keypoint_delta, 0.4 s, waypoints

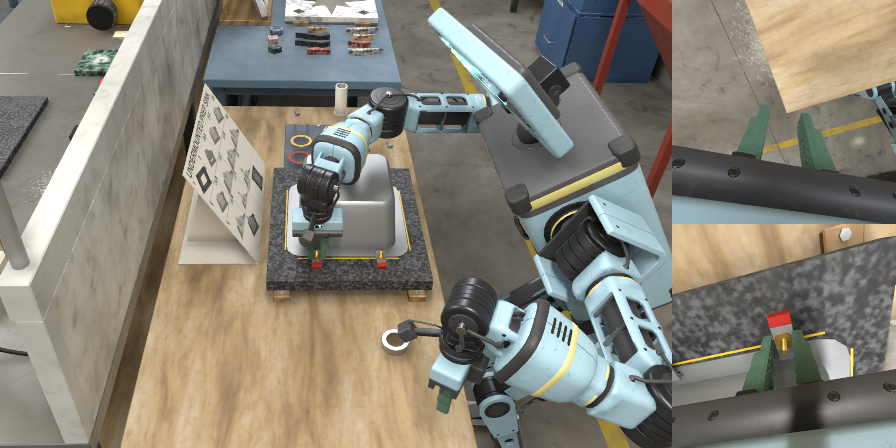R -11 1003 1114, 0 100 6, -100 0 -3, 19. L 214 886 641, 0 100 0, 50 0 87, 31. Base. Camera 1076, 2 63 77, 100 -3 0

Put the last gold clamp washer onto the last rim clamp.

R500500500513500500487500500 L500500501501500498500500498 B501500500
